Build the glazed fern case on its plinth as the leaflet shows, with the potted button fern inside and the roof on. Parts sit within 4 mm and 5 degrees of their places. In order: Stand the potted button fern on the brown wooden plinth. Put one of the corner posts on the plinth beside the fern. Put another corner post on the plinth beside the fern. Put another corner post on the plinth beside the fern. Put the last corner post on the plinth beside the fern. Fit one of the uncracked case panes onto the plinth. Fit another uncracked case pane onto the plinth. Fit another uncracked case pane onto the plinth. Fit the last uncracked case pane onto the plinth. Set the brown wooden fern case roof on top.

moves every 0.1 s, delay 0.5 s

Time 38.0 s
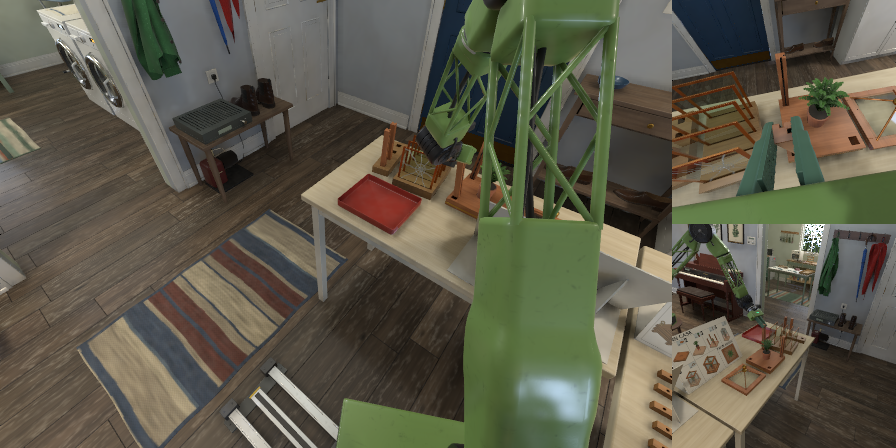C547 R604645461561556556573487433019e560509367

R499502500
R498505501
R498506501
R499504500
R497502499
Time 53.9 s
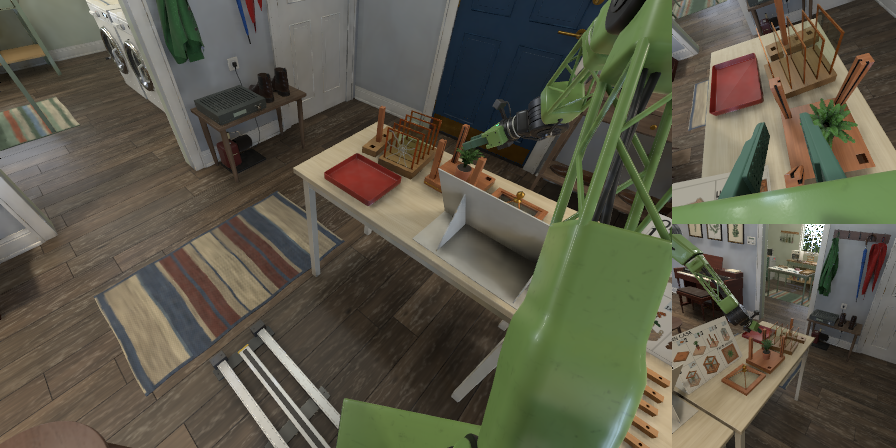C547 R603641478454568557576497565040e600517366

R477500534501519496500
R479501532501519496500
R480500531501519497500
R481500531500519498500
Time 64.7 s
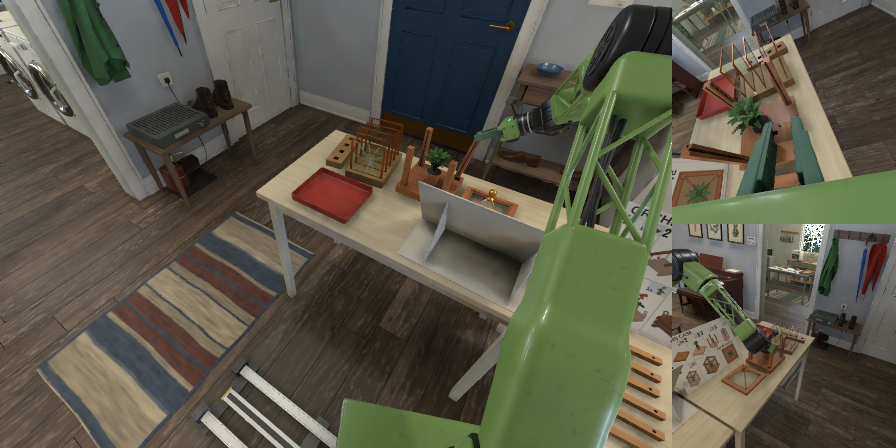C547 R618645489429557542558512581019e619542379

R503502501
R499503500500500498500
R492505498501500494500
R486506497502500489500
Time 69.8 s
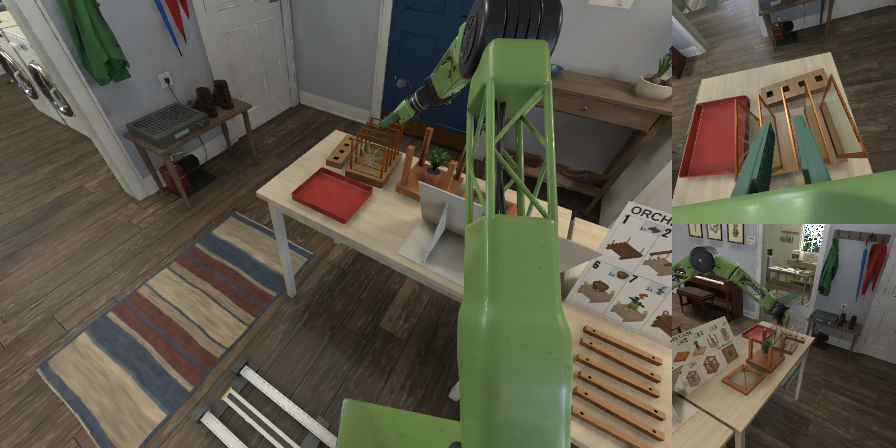C547 R541645514436569535548500588026e569541393

R495521502
R497515501
hold
hold
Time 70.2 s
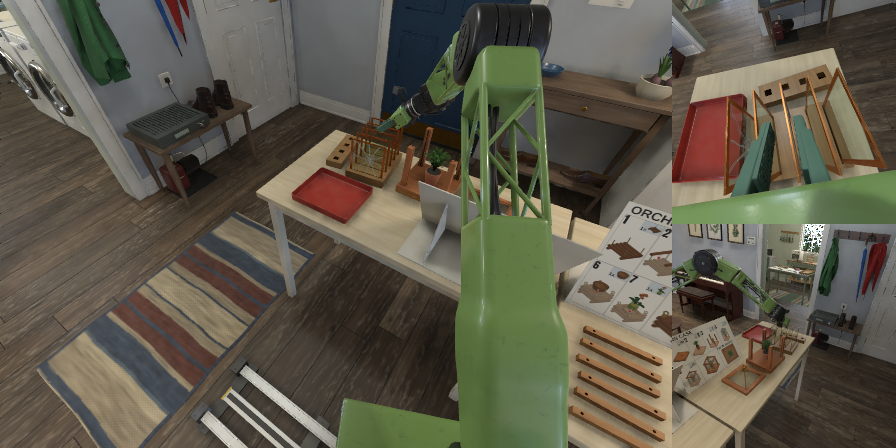C547 R538653515436569535548500588026e568546397

hold
R500500500500500500474
hold
hold
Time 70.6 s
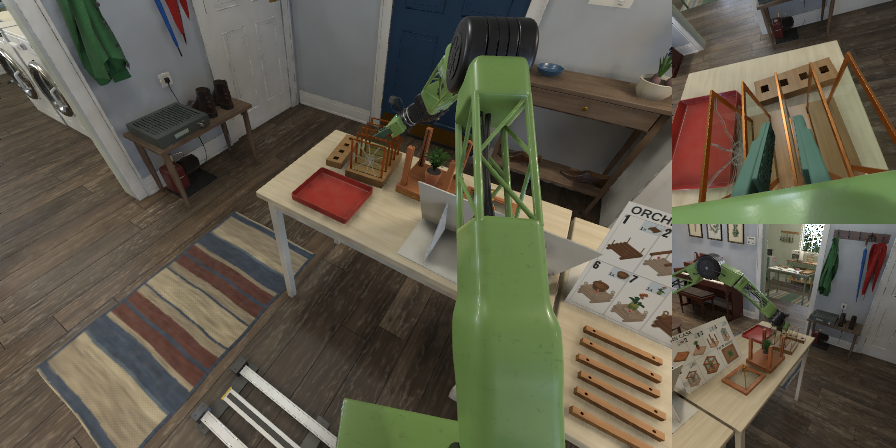C547 R537660515436569535548500588026e567550399

hold
hold
hold
hold
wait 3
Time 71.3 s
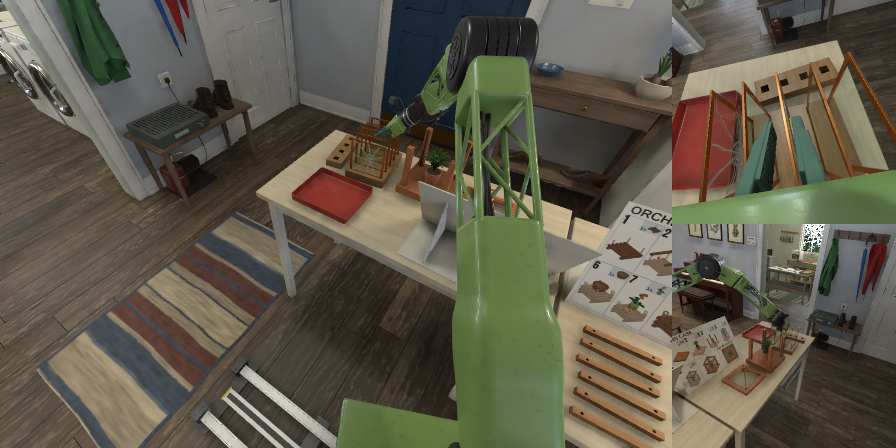C547 R537659515436569535548500588010e567550399

hold
hold
R500486501
R501471500
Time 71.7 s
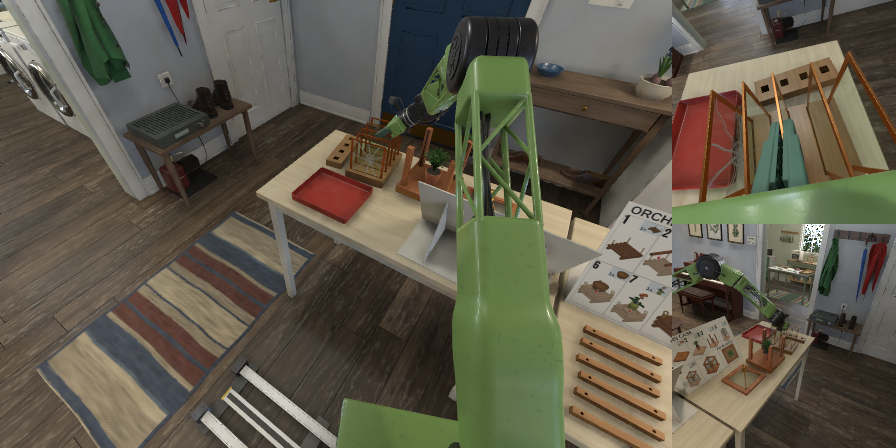C547 R537659515436569535548500588002e567550399

R504457496
R507452492
R512452487
R516454483500501500500
R521457481500502500500
R522458477500502500500
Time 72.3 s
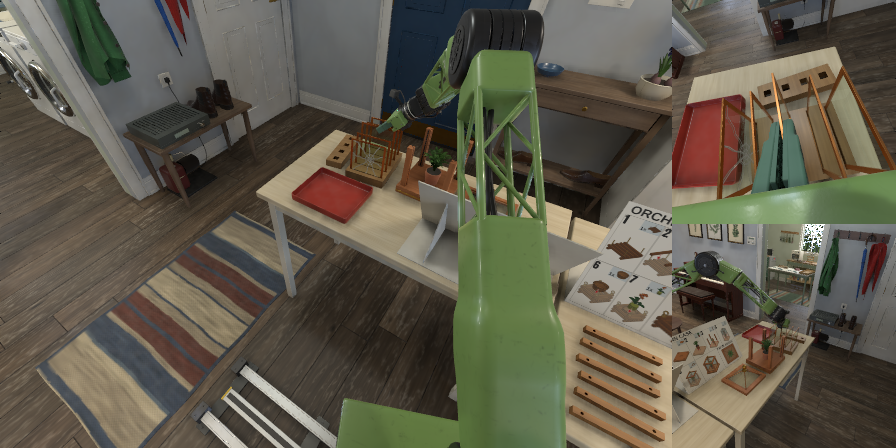C547 R537649515436569535548500588002e567544395

R525463474500503500500
R529467471500503500500
R531472469499503500500
R533477467499503500500
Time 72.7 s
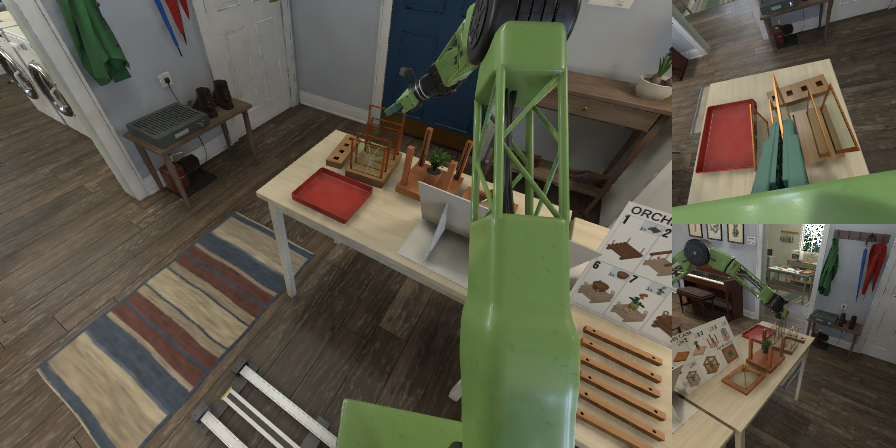C547 R544629508437569537550500587002e570530385

R534483465500503500500
R535487464500503500500
R535492464500502500500
R533496466500502500500
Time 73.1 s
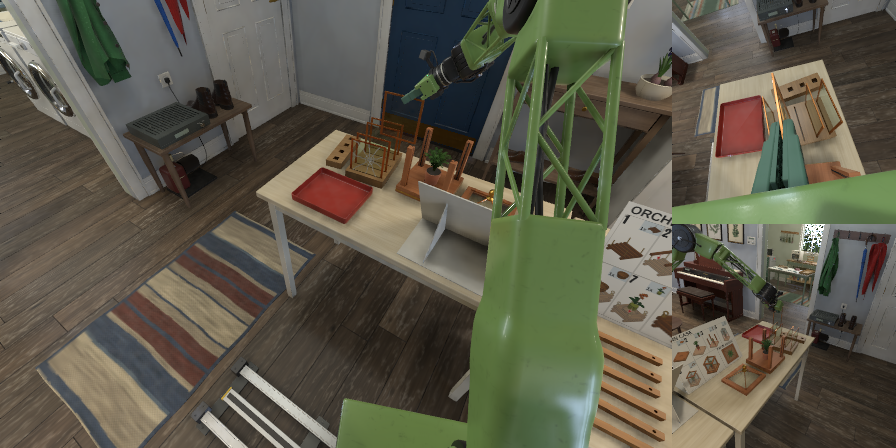C547 R556615496439569539554500584002e575515372

R527498473
R518498481
R510499491
R503500497
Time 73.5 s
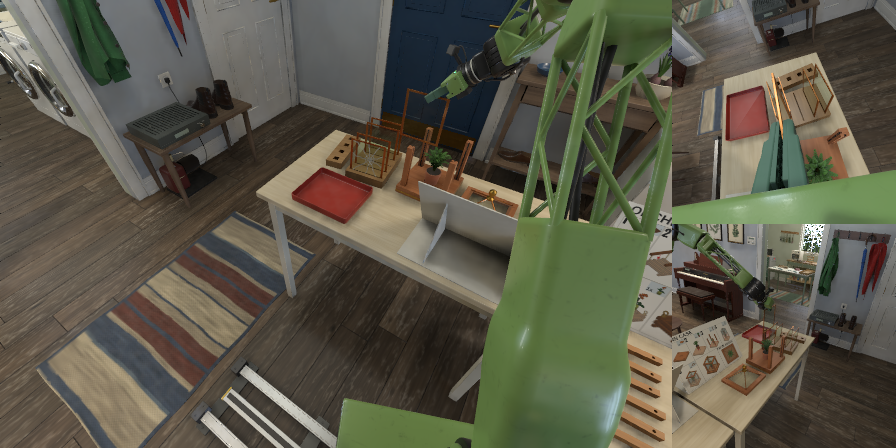C547 R571609480441568542558500582002e582505359

hold
hold
R495502492500501500500
R490506486
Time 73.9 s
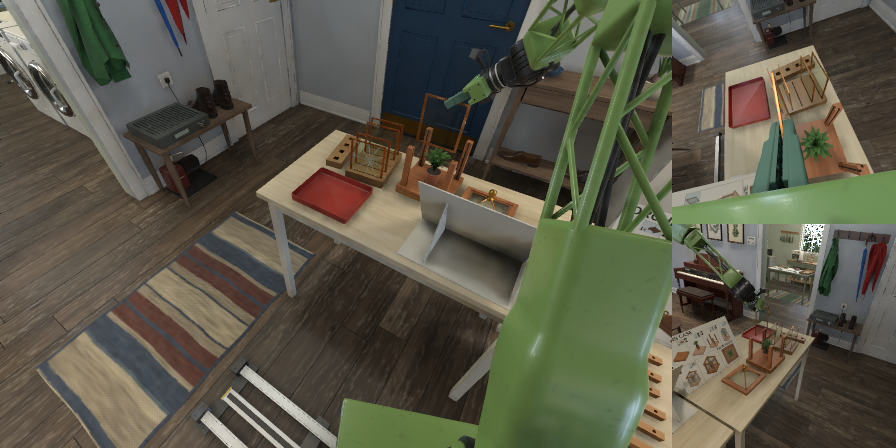C547 R579608472441568543559500581002e586501353

R490506488
R495508495
R499509498
R500508499
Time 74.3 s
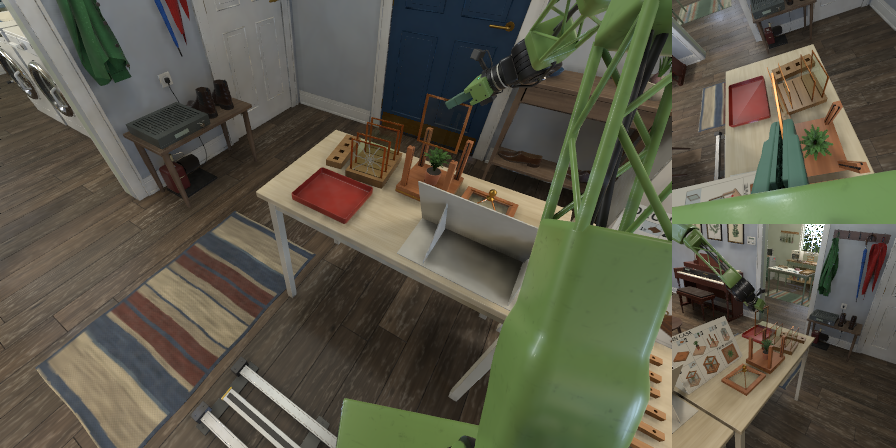C547 R578609470441569543559500581002e585501352

R500505500
hold
hold
hold
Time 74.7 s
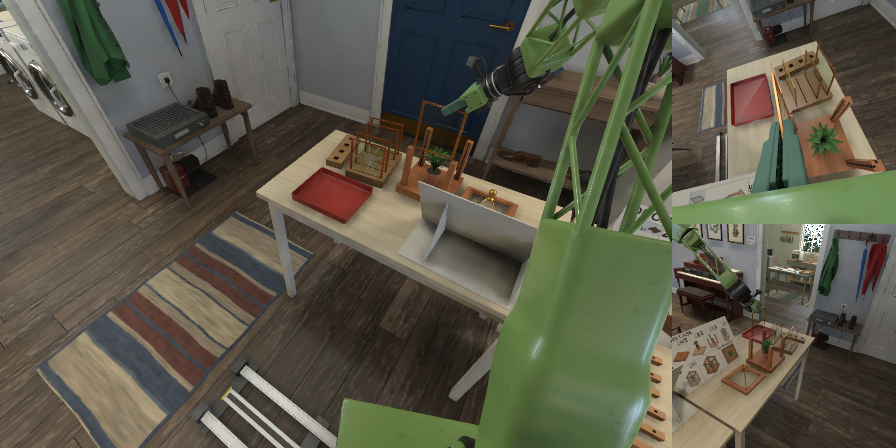C547 R576612467442569543559500581002e584500351

hold
R500514500
R500530500
R500542500
R500545499
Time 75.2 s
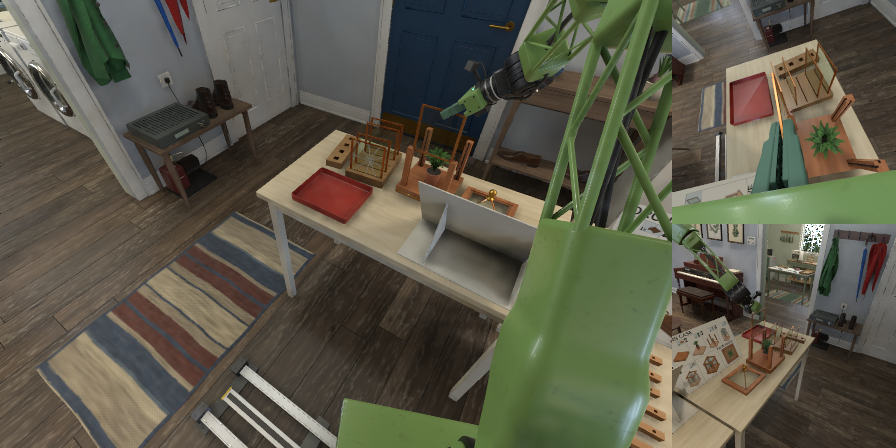C547 R576614467442569543559500581002e584500352

R500547500
R500547500
R500541499
R500534499
R500526500
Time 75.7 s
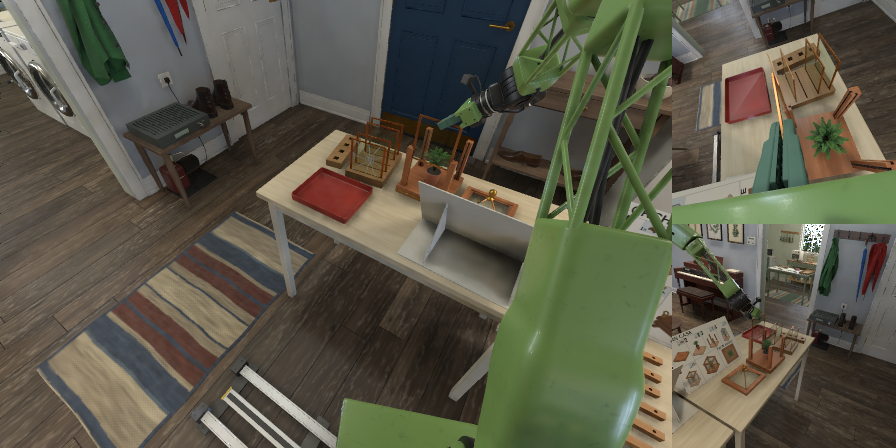C547 R576627467441568543559500581002e587507360

R500518500
R501508500
hold
hold
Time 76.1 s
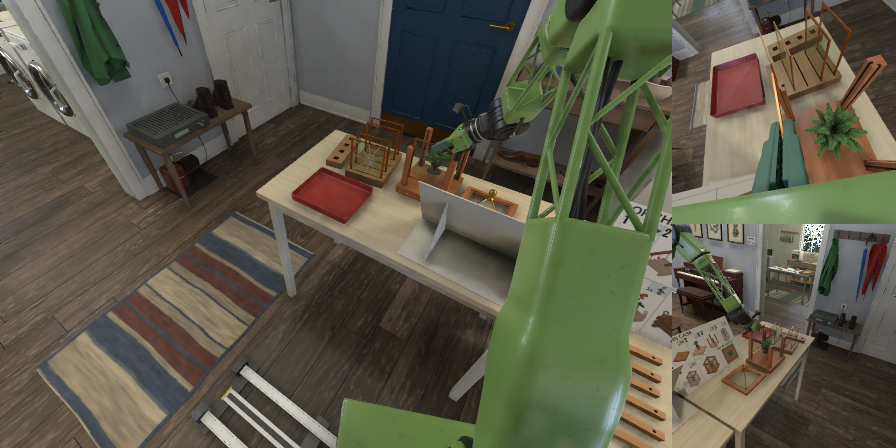C547 R576646467441568543559500581002e590516368

hold
R500501500500500500510
hold
hold
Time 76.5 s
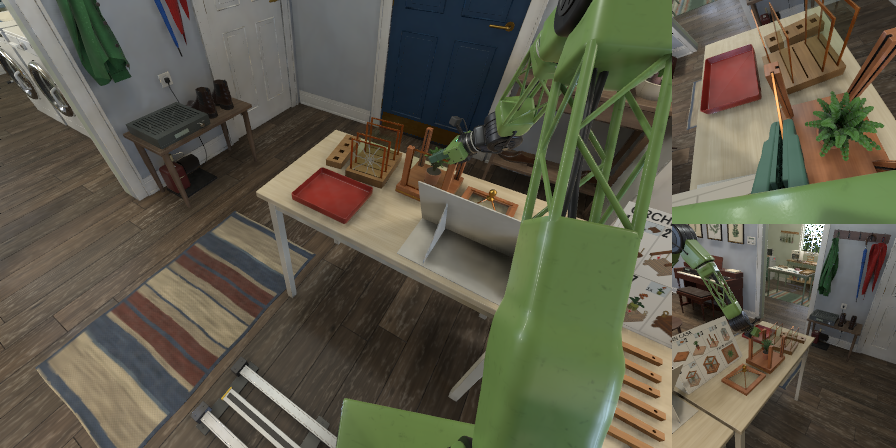C547 R576653467441568543559500581002e590519371

hold
R500490500
R500473500
R495467503
R487479511
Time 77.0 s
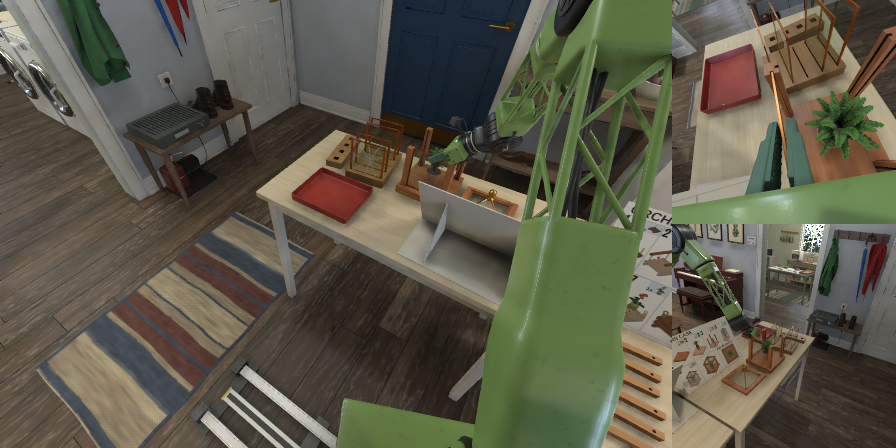C547 R576653467441569543559500581016e590519371

R478494521500499500503
R469499529500499500500
R463501533500498500505
R462504535500496500500
